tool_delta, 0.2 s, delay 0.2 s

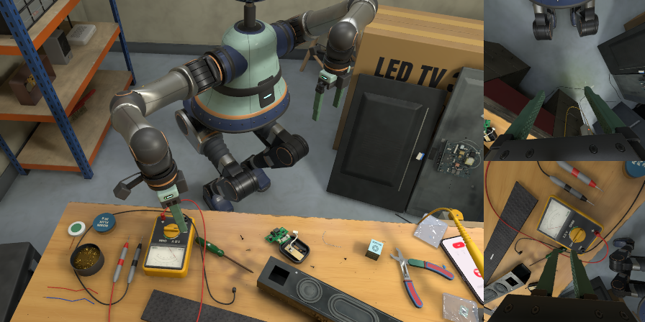R -137 694 450, 14 99 -8, -34 12 93, 24. L 245 668 814, 0 100 0, 76 0 65, 80. Camera 1521, 0 74 68, 100 0 0

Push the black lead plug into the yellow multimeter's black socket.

R485471505507498534500 L500500500
